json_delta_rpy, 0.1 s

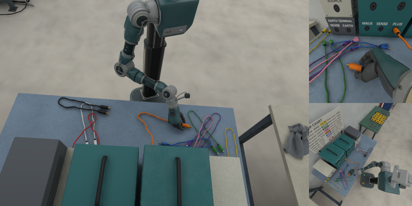R 508 -17 17, 31 51 -80, 85 -53 0, 20, tips 15 22 125, 15 72 125, 6 43 73, -10 40 66, -21 39 59. Base. Camera 869 -408 1108, -44 22 -87, 31 95 8

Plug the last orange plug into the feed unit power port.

{"arm": {"grip": 0.13}}
